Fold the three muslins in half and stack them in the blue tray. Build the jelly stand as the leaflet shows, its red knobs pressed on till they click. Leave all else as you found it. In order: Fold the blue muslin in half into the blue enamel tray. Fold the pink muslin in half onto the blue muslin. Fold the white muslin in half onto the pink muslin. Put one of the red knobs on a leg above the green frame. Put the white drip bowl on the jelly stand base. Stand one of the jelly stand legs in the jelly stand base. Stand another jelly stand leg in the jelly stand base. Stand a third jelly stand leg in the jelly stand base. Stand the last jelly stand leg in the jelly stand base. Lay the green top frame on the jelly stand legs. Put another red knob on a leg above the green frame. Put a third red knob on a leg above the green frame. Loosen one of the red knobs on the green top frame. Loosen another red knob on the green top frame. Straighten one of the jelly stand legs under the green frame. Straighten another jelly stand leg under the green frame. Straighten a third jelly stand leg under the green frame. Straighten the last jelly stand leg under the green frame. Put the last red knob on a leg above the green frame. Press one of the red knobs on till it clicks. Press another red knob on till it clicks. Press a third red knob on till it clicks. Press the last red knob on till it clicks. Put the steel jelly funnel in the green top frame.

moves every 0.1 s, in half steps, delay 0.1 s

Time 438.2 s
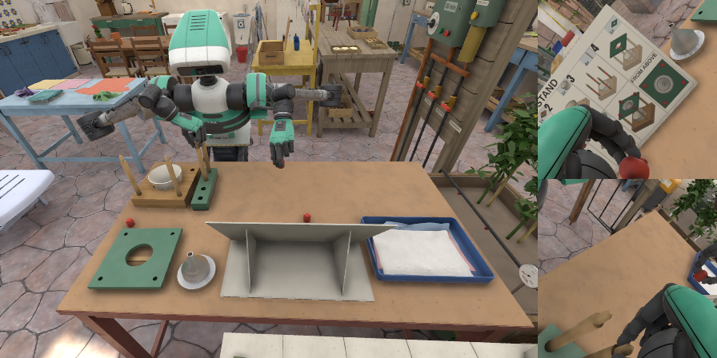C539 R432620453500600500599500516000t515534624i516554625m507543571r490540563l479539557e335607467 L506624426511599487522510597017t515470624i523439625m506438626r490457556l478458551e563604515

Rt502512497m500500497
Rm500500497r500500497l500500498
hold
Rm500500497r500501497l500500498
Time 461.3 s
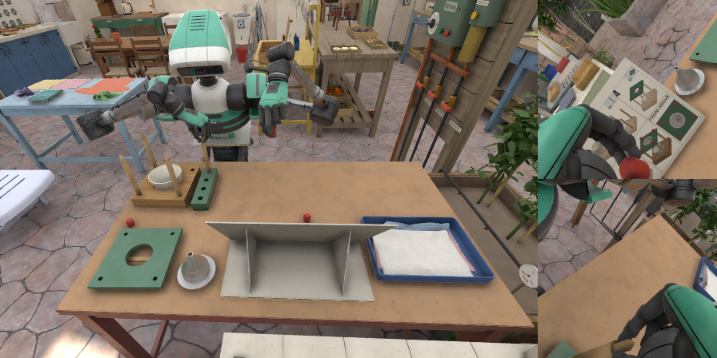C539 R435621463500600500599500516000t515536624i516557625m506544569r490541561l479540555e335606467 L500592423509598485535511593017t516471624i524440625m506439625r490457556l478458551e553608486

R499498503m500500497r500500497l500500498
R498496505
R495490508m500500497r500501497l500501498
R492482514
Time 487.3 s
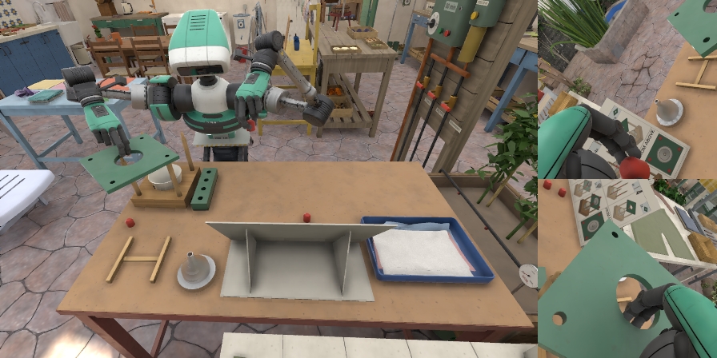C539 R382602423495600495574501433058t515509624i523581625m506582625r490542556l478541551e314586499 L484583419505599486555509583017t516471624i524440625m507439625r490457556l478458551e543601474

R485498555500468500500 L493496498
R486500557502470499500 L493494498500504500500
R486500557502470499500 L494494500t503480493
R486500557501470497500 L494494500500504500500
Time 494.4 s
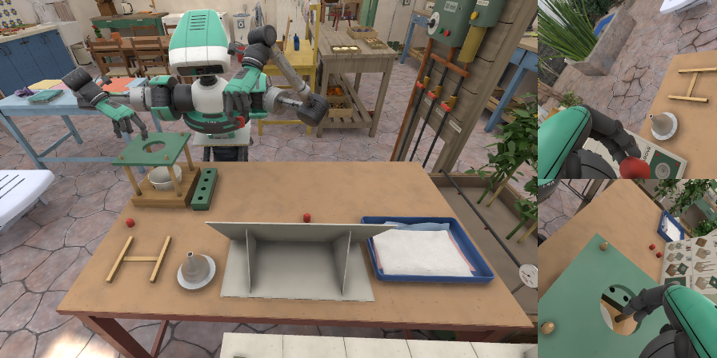C539 R376609452499600492599500488082t515498624i523595626m506596626r490540566l479539560e307598514 L478580417503599487562509578017t516471624i524440625m507438625r490457556l478458551e538599469

R500500500
R499500498t500503500m500498500 L498500501
R499494492500498500500t500508500i500494500m500492500 L486502503500502500500
R495488482500494500500t500512500i500490500m500489500 L471506507t500481494i499508497m499511495
R492484469500492500500t499512500i500491500m500489500 L452510508500504500500
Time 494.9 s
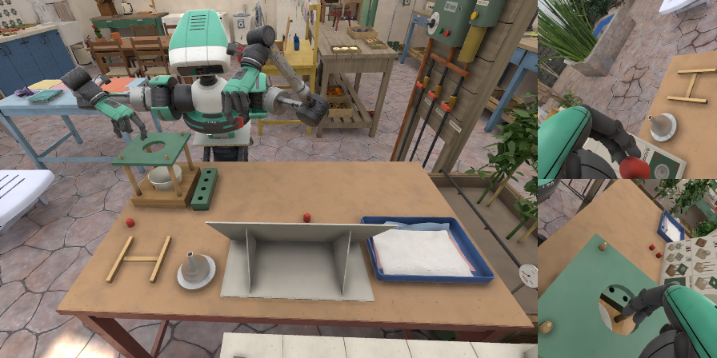C539 R375608451499600492599500490068t516506624i523589626m506588626r490540566l479539560e308598513 L475580418503599487563509577017t516471624i524440625m507438625r490457556l478458551e537599468

R490482457502488499500t499511500i500491500m500488500 L437516509500506500500
R489484444502486499500t500503500i500491500m500495500 L421520513500506500500
R490486435500484500500t500502500i500497500m500495500 L414524516500506500500
R490492429500484500500t500502500i500496500 L410524517500506500500
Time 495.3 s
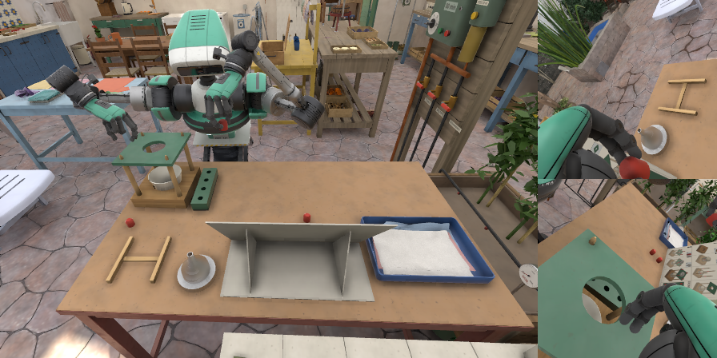C539 R373604440500600493600500499050t515514625i523579626m506579626r490540566l479539560e311593503 L460584420503599486566509575016t515471624i525440625m506439625r490457556l478458551e531599463

R493496426500484500500t500504499i500497499m500496499 L412526517501508502500
R496506418500482500500t501518497i499489498m500490497r500500498l500500498e535478435 L412528517501508502500
R500516410500482500500t500502500i500498500m500499500r500500501l500500499e543478428 L413530514500506500500
R499528402501482502500t500496501i501502501m500503501r500500501l500500501e552486422 L413532514498506501500
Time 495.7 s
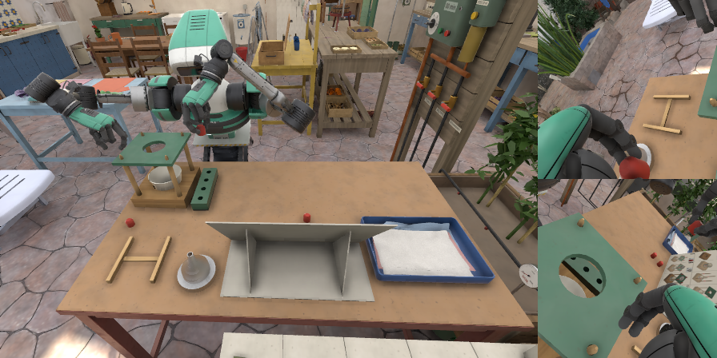C539 R372605423501600494599500511031t515525623i523572625m506571624r490540565l479539558e318589490 L442590424502599487569508572016t515471624i525440625m506439625r490457556l478458551e521600458

R499540402500482500500l500500501e557494420 L416532515498506501500
R498552417500482500500i500502500e553502432 L424536514500506500500
R500556440500484500500t500499500 L434530512500506500500
R500562466500488500500 L445528513
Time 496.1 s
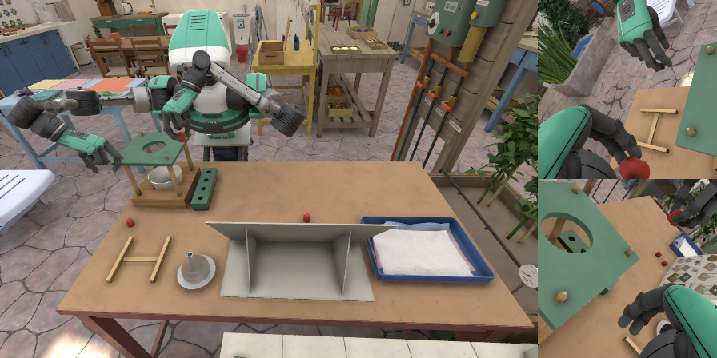C539 R372615406502600495597499523044t515517625i524576626m506576626r490540566l479539560e328589476 L427597426502599486572508569016t515471624i525440625m506439625r490457556l478458551e512601454

R501566485498494501500 L453524512501502502500e478502493
R500574494498496501500 L459524509501502502500
R501582497 L462522506t502480494
R503594497500498500500 L466524507500504500500
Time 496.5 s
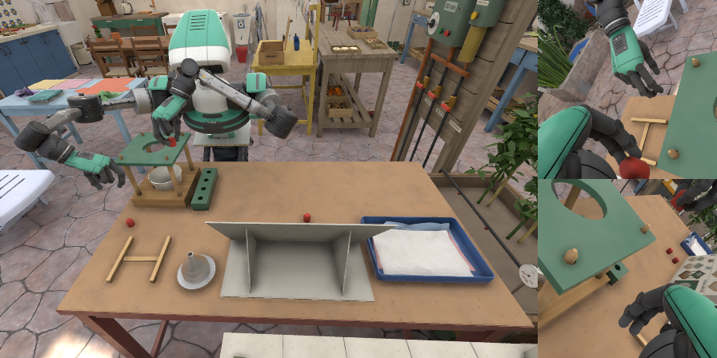C539 R372630404502600495596500527044t515517624i523576626m506576626r490540566l479539560e328595474 L418602428501599487573508568016t516471624i525440625m506439625r490457556l478458551e507602453

R503600497500498500500e495532498 L470520505
R502598499500496500500e497528499 L478518504
R502588499e499526498 L486514503498502501500
R503570501 L493510503
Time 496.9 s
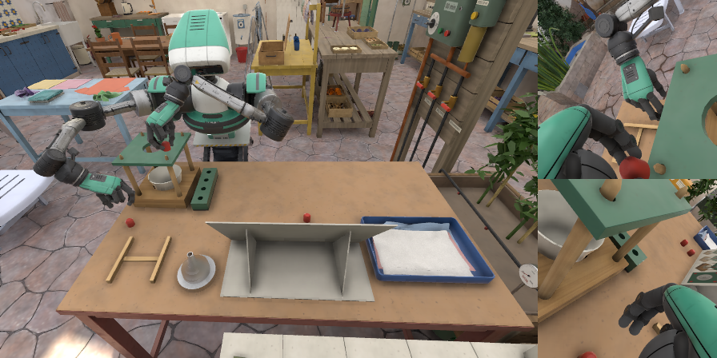C539 R372649403502600495596500529044t515517624i523576626m506576626r490540566l479539560e327601474 L413606429501599486574509566017t516471624i525440625m506439625r490457556l478458551e505603452

R503550501 L496506501
R501526502
hold
L501500502
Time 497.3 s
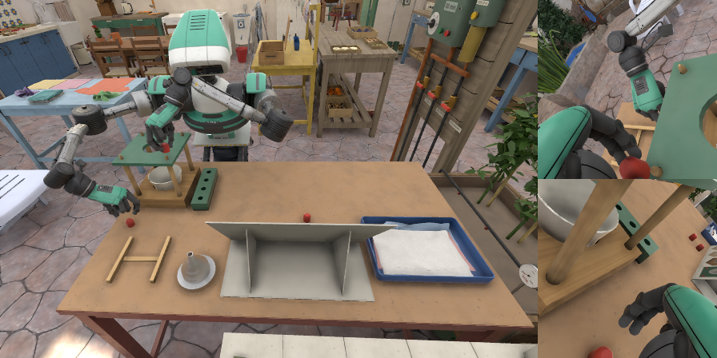C539 R373657403502600495596500529044t515517624i523576626m506576626r490540566l479539560e327604474 L412607429500599486575509566017t516471624i525440625m506439625r490457556l478458551e505604452

hold
hold
R500504500 L498500501
R499510498 L497502499
R497518499 L496506500
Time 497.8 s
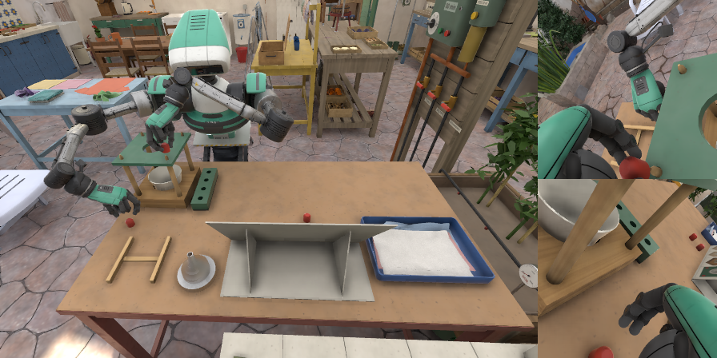C539 R373657403502600495596500529044t515517624i523576626m506576626r490540566l479539560e327604474 L412607429500599486575509566017t516471624i525440625m506439625r490457556l478458551e504604452

R497522499 L494508500
R497524499 L494508502
R499524498 L496506501
R500524500 L498506501
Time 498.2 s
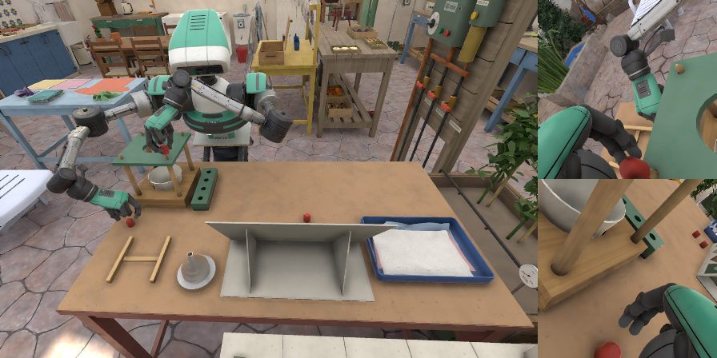C539 R372662402502600495596500529044t515517624i523576626m506576626r490540566l479539560e328606473 L411608429500599486575509566017t516471624i525440625m506439625r490457556l478458551e504605452

R500522500 L498508501
R500518500 L498506501
R501514502 L500504500
R501508502
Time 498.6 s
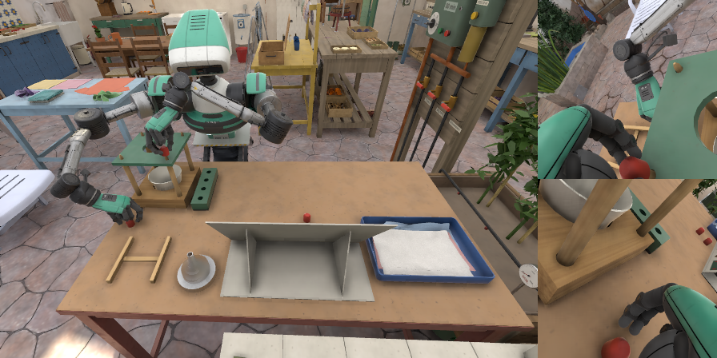C539 R372666402502600495596500529044t515517624i523576626m506576626r490540566l479539560e328608473 L411610429500599486575509566017t516471624i525440625m506439625r490457556l478458551e504605452

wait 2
R500498500
hold
Rt500505500i500494500m500495500 L498500501t503472489i497512496m499515493
Lt503470488i497513495
Rt500505500i500494500m500495500 L498502501t503469487i497514495m499516492
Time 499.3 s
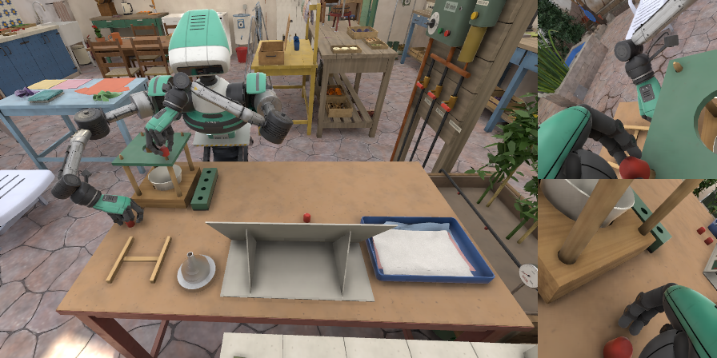C539 R372667402502600495596500529039t515520624i523573626m506574626r490540566l479539560e328608473 L411610429500599486575509566016t516470624i525440625m506439625r490457556l478458551e504606452

Rt500504500i500494500m500494500 L500504500t503470488
Rt500504500i500494500m500495500 L500506500
Rt500504500i500494500m500494500 L500506500
Rt500505500i500494500m500494500 L500506500
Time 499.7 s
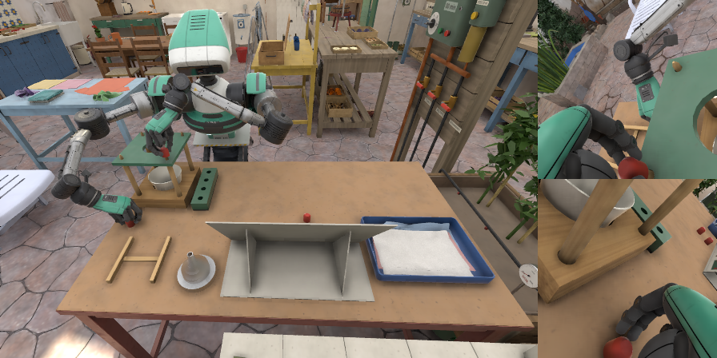C539 R372667402502600495596500529026t515525625i523565626m506567626r490540566l479539560e328608473 L410611429500599486575509566014t518469624i525442625m505439625r490457556l478458551e504606452

Rt500505500i500494500m500494500 L501506502
Rt500500499i500499500m500494500 L501506502
Rt500508498i500496498m500497498r500500499 L500508500
Rt502520494i499491497m500493496r500500497l500500498 Lt499471488
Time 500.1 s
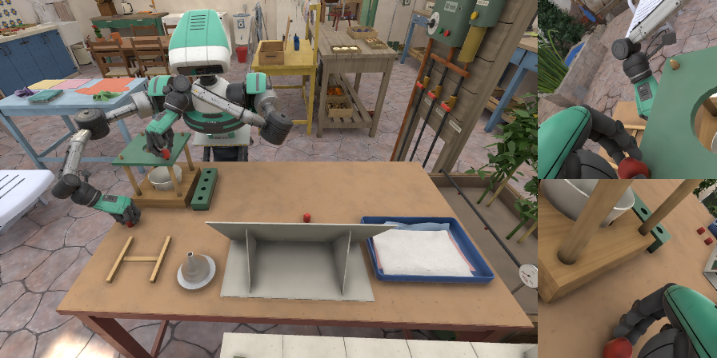C539 R372667402502600495596500529021t515525625i524562626m506562626r490540566l479539560e328608473 L410612429500599486575509566014t519469624i525442625m505439625r490457556l478458551e504607452

Rt502525492i498489496m500491495l501500497
Rt502523493r500500497 L502502499
Ri498488496m499489495r500500497l501501497
Rt502523493r500500497
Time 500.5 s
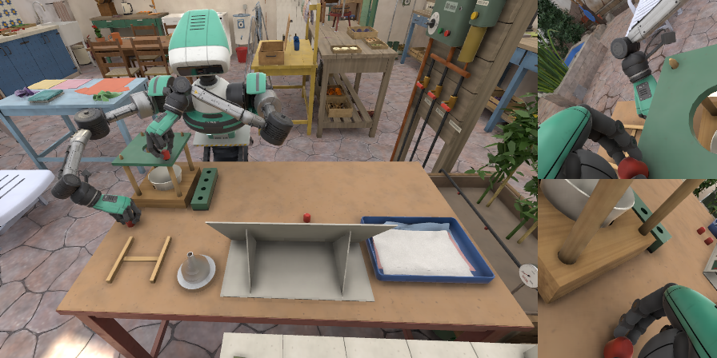C539 R372667402502600495596500529018t515529624i524561625m507562625r490540563l479539557e328608473 L410613429500599486575509566014t518469624i525442625m505439625r490457556l478458551e505607452

Rt503524492m499488495r500500497l500500498 Lt498471488
Ri497488496r500500497l500500498 L500502500
Rt503525491l500500498 L500504500
Rt503526491i497487495m500487494r500501497l500501498 L500506500
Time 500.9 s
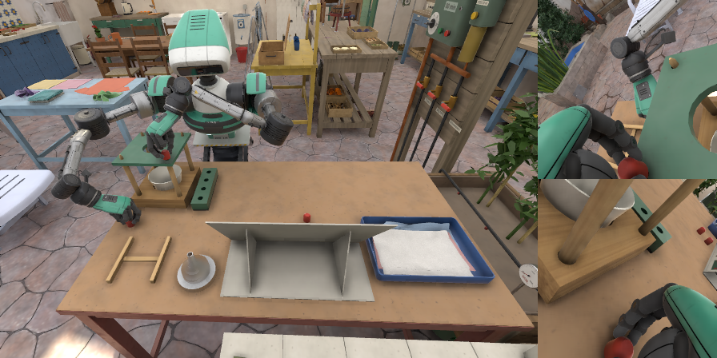C539 R372667402502600495596500529018t515529624i524561625m506562625r491540559l479540554e328608473 L410613429500599486575509566014t518469624i525442625m505439625r490457556l478458551e505608452

Rl500501498 L502508499
Rt503527490i498486495 L502508499t497471488m501517492
Rr499501499l500501499 L500506500
Rt504528490i497486495m499486494 L500504500
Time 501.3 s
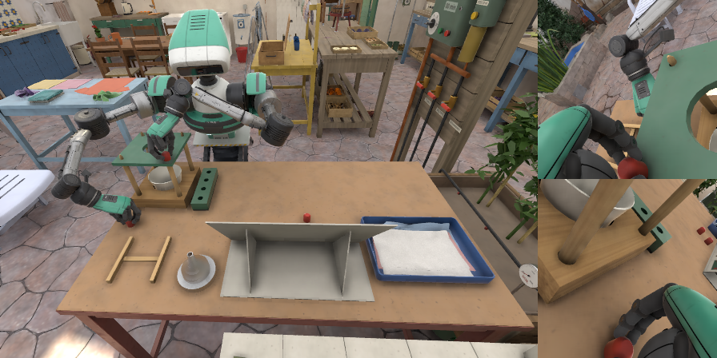C539 R372667402502600495596500529018t515529624i524560625m507562625r491541557l479541551e328608473 L410615429500599486574509566014t517469624i525442625m507438625r490457556l478458551e505608452

hold
R500500500t504529488r500502499 L502504499i497510496m497519491
Rt504530488i497485494m498485493 Lt502471488
Lm497520490
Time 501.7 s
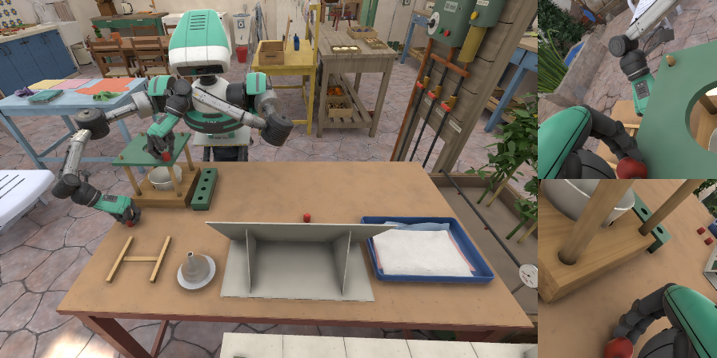C539 R372667403502600495596500529017t515529624i524561626m507562625r490543556l478542551e328608473 L410615429500599486575510566014t513469624i525443624m508437626r490457556l478458551e505608452

Ri497484494 L502504499502500499500
Lt503472488
L502508499
L502510499
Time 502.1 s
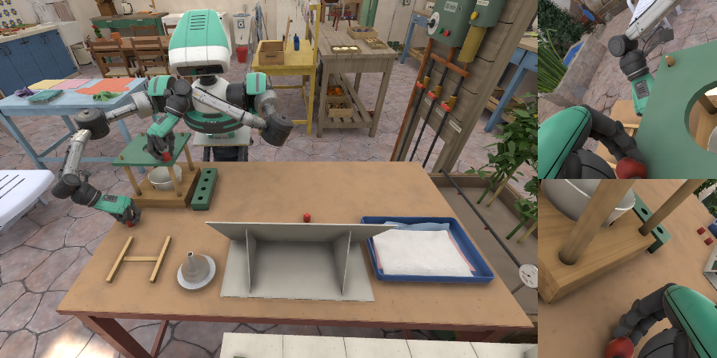C539 R372667403502600495596500529017t516530624i524561625m504562625r490543556l478542551e328608473 L410615429500599486575509566014t514469624i524443624m507437626r490457556l478458551e505608452

L502514499
Lt504471489
L502514499
hold
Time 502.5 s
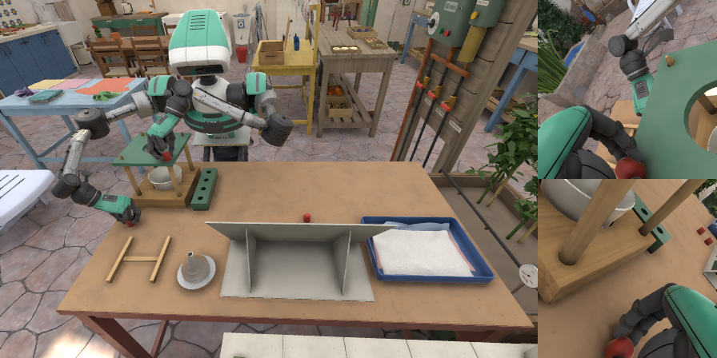C539 R372667403502600495596500529017t516530624i524561625m504562625r490543556l478542551e328608473 L410615429500599486575510566014t514469624i524443624m506437625r490457556l478458551e505609452

hold
L502514499t505464483i497514494m498523488
L502516499t505462482m498524488
L501518497i496515494
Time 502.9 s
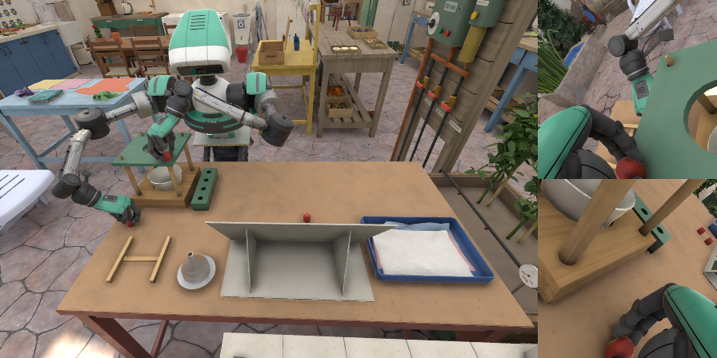C539 R372667403502600495596500529017t516530624i524561625m504562625r490543556l478542551e328608473 L410615429500599486575510566014t515469624i525443624m509438625r490457556l478458551e505609452

Rt502529489 L499520498t506461481i496514494m495524487
L501522497
L501524497
Lt506461481i496516493m496522490
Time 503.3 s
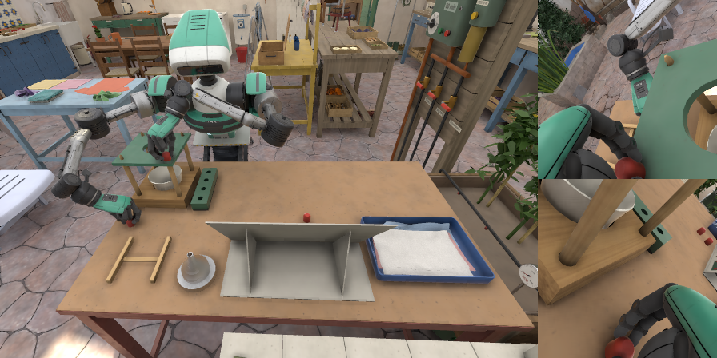C539 R372666403502600495596500529017t515530624i524560625m504562625r490543556l478542551e328608473 L410616429500599486575510566014t515469624i524443624m509437625r490457556l478458551e505609453

hold
hold
L501514497
L501510497
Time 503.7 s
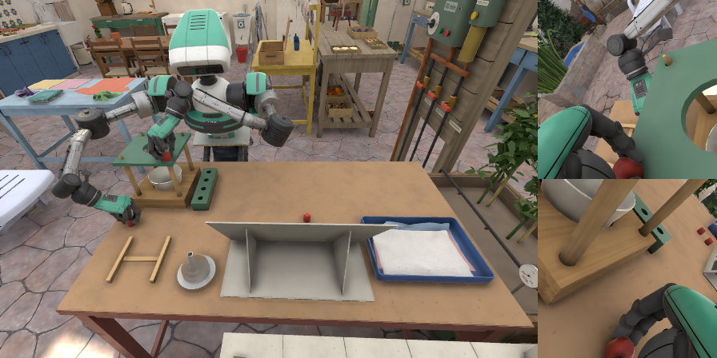C539 R372667403502600495596500529017t515530624i524560625m504562625r490543556l478542551e328608473 L410616430500599486575510566014t514469623i523443624m511437626r490457556l478458551e505609453

L501506497
L501500497
L502498499
L502496499
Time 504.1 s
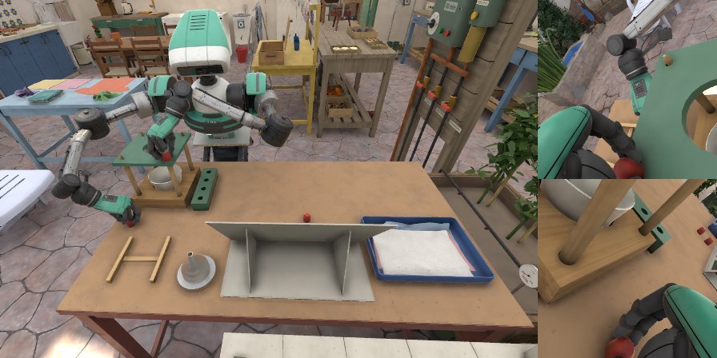C539 R372667403502600495596500529017t515530624i524560625m504562625r490543556l478542551e328608473 L410616430500599486575509566014t514469624i523443624m511437626r490457556l478458551e505609452

L502496499
hold
L502496499
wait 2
L502494499
hold
L501492502
hold
Rt502529488i497483493m501484492 L501494502
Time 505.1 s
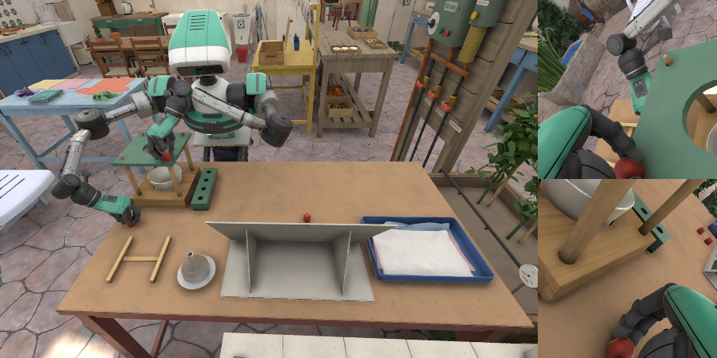C539 R372667402502600495596500529017t515530624i524560625m504562625r490543556l478542551e328608473 L410615429501599487575508566014t514469624i523443624m511437627r490457556l478458551e505609452

hold
hold
L501496502t503479493i499509497m496512495
L501498502t500501500i500501500m500501500
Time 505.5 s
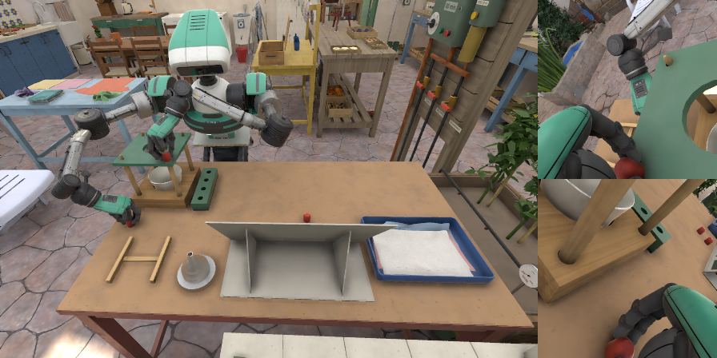C539 R372667402502600495596500529017t514529624i524560625m506562625r490543556l478542551e328608473 L410615429500599487575509566014t514469624i523443624m511437627r490457556l478458551e505609452

Li500499500m501499500
Lt500501500i499498500m501499500
Lt500501499i499498499m500498499
Lt500502499i500498499m500498499
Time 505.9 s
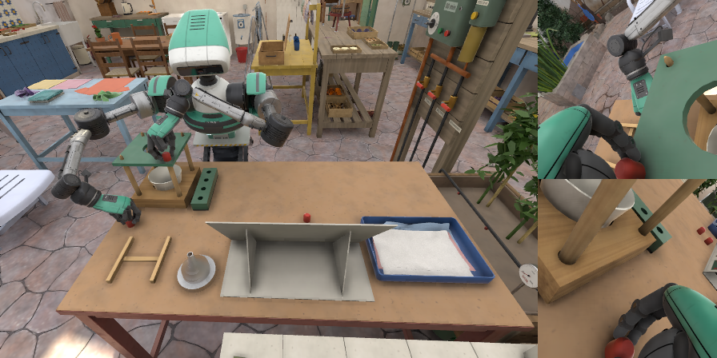C539 R372667402502600495596500529017t514529624i524560625m506562625r490543556l478542551e328608473 L410615429500599486575509566019t514472624i523440625m511434627r490457556l478458551e505609452

Lt501507500i500490500m499492498r500501504l500501503
Lt501511501i501482501m498489499r500501503
Li500486501m497492499r500502506l501502506
Lm497496500r500501504l500501504
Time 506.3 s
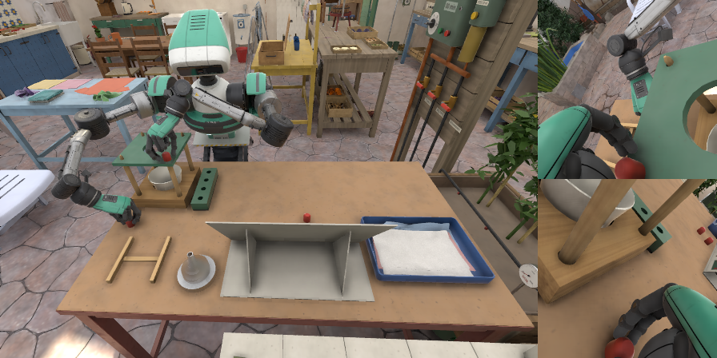C539 R372667402502600495596500529017t514529624i524560625m506562625r490543556l478542551e328608473 L411615429500599486575509566039t515480624i523427625m509425625r490458559l478459553e505609452

Li500499500m498500500r500500504l500500503
R500492500t504527490i497485494m500486493 L500496500r500500503l500500502
R500478500t504525491i497486495 L500486500
R500458500t503524492i496487495m500487494e498478501 L500474500m499500500r500500502l501500501
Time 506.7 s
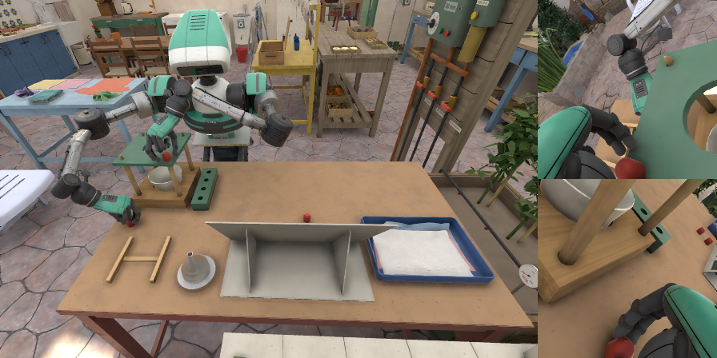C539 R372665402502600495596500529017t515529624i525560625m507562625r490543556l478542551e328608473 L411614429500599487575509566045t515483624i523424625m507424625r490459564l478460558e505608452

R500438500t503523492i496487495m499488494e498470501 L499464503r500500502l501500501
R500420500m499488495e500468500 L501460502r500501501
R500406500t503522492i498488495m499489495e501468502 L504462500r500501501
R498396501t503522493i498488496e503464501 L518466497l500501501
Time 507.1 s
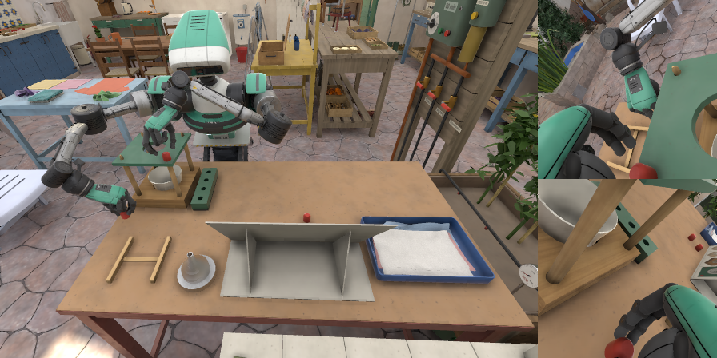C539 R372650402502600495596500529018t515529624i523560625m506562625r490543556l478542551e327601474 L411607430500599486575509566045t515483624i523424625m506424625r490460566l479460559e503604452

R495392504e504462500 L541472495
R493392503 L565476492
R491392505 L584478489t500499500
R490404508 L592486488
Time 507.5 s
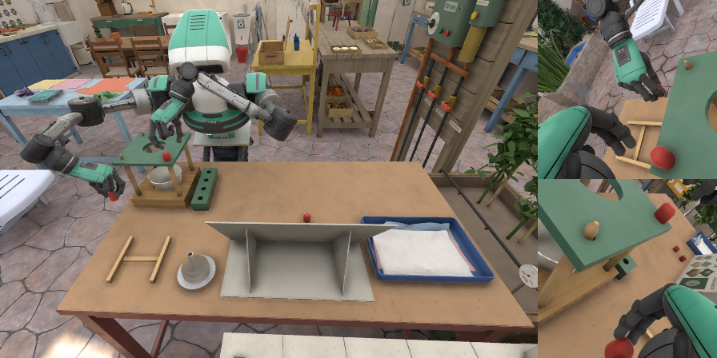C539 R371629403502600495596500529018t515528624i524560625m506562625r490543556l478542551e328594474 L422602428500599486575509566045t515483624i523424625m506424625r490460566l479461560e511604454

R491414510 L591492486
R491426510e508468499 L591500486502502499500
R493432516500502500500 L592506484504504499500e571520535
R493438522500504500500 L598512482504506499500e572520541
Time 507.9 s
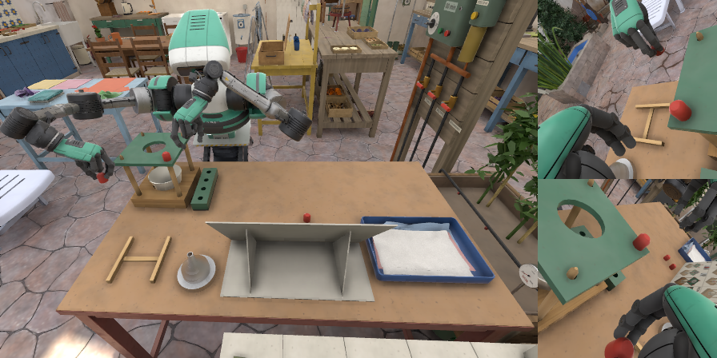C539 R369614405502600495596500529018t515528624i524560625m506562625r490543556l478542551e330590474 L438601425500599487575509565044t515483624i523424625m506424625r490460566l479461560e522607458

R495442526 L600516481504506500500
R494450530501502502500 L602522482
R496458534500504500500 L602524480504504499500
R497472537 L599526479504504499500
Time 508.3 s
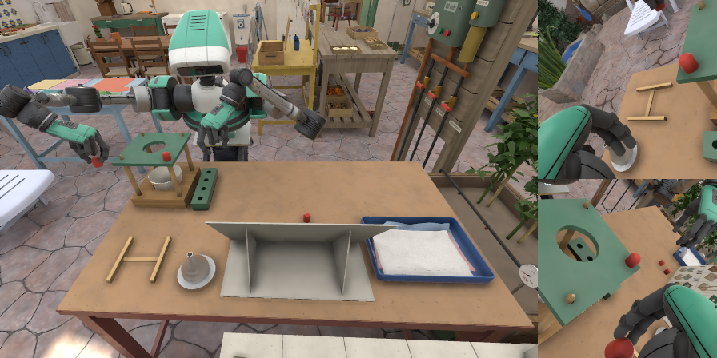C539 R368602412501600495596500526018t515528624i524560625m506562625r490543556l478542551e327585478 L461606421499599489578507563044t515483624i523424625m506424625r490460566l479461560e539613470

R499482541500504500500 L595528480504504499500
R501490547 L593532479502504499500
R504492554502504499500 L593536479502504499500
R505494562502504499500e466508545 L591542480503504501500
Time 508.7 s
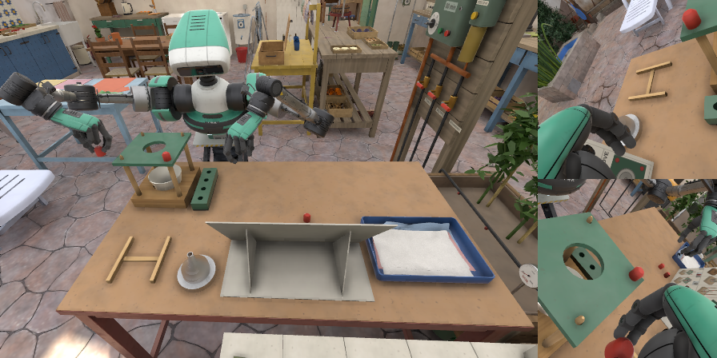C539 R368600419501600495597500525018t515528624i524560625m506562625r490543556l478542551e323586483 L478611417499600491580506560044t515483624i523424625m506424625r490460566l479461560e546616478

R505494569500504500500e464508552 L591546480503504501500
R507496574500504500500e465514554 L589550481504504499500
R509496578e468516555 L587554481
R509498580502504499500 L583556481502504499500
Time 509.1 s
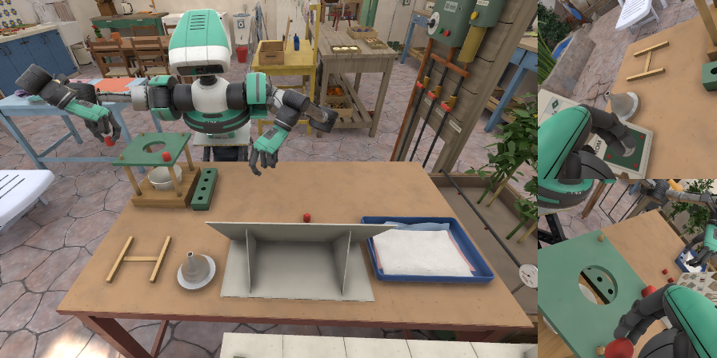C539 R369599436501600494598500521018t515528624i524560625m506562625r490543556l478542551e315589496 L498623412499600494581505558044t515483624i523424625m506424625r490460566l479461560e554619490

R509496580 L581558482502504499500
R509498578502504499500 L577562483
R510500576 L572564485502502499500
R509508574500504500500 L566570488
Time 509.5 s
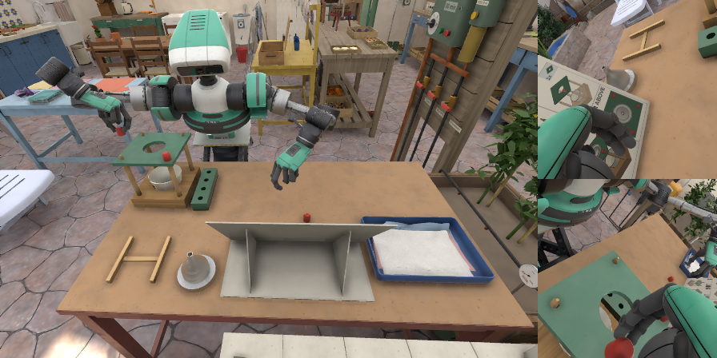C539 R371599452501600495598500519018t515528624i524560625m506562625r490543556l478542551e310593506 L514635408499600495583504556044t515483624i523424625m506424625r490460566l479461560e556620496

R509514574500504500500 L561576487
R510520571t504522493 L558576489
R512520564502502499500 L548570492e504506516
R509520552502502499500 L538560494e504500509
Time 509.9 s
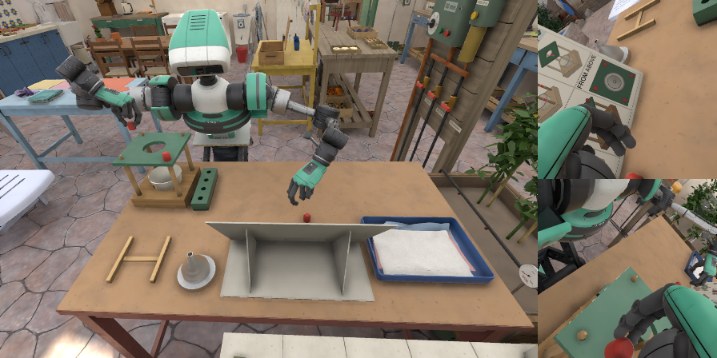C539 R374603466500600495599500517018t516528624i524560625m506562625r490543556l478542551e307599516 L526650406498600495583504556044t515483624i523424625m506424625r490460566l479461560e557622500

R506514538 L528546496e502502506
R503510525 L516528498
L506512498
hold
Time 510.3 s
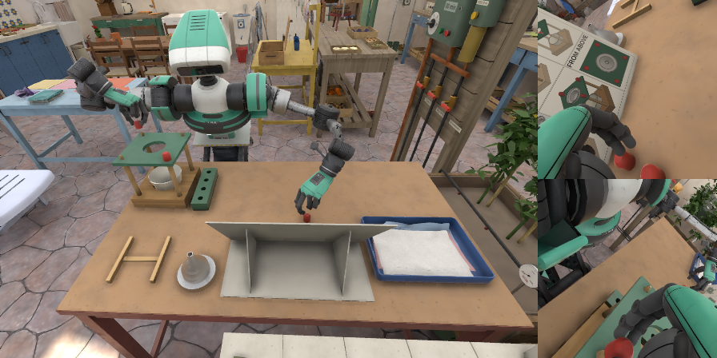C539 R375605471501600495599500516018t516528624i524560625m506562625r490543556l478542551e306601520 L530657405498600495583504556044t515483624i523424625m506424625r490460566l479461560e558622501

hold
hold
R500500500 L498504501
R500504500 L497510499
R502506499t502522493m500490496 L497520497
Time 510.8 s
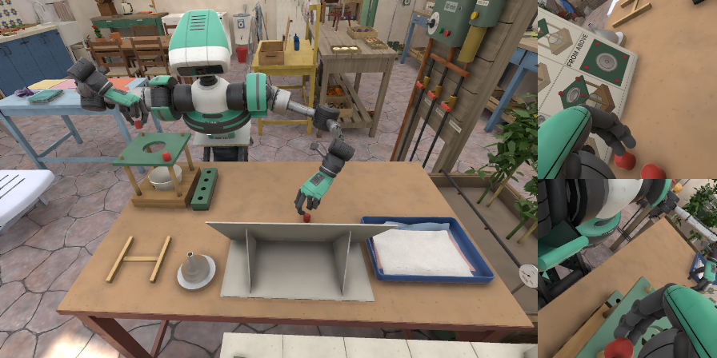C539 R374605471501600495599500516018t516528624i524560625m506562625r490543556l478542551e306601520 L529658405499600495583504556044t515483624i523424625m506424625r490460566l479461560e557623500

R502508499 L496524495
R502510499 L497528497
R500510500 L497528499
R500508500 L499528498
